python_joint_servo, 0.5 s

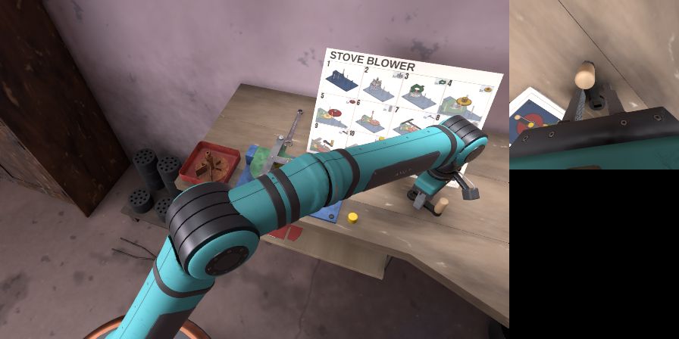R joints 25 30 74 0 76 -102, 864 -371 814, 0 0 -100, -97 23 0, 35. Camera 235 -382 1583, 45 44 -77, 63 -78 -7
arm.servo_j([0.433, 0.528, 1.285, 0.003, 1.328, -1.774])
arm.gripper.move(0.035)

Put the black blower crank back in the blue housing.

arm.servo_j([0.434, 0.525, 1.290, 0.005, 1.319, -1.767])
arm.gripper.move(0.000)
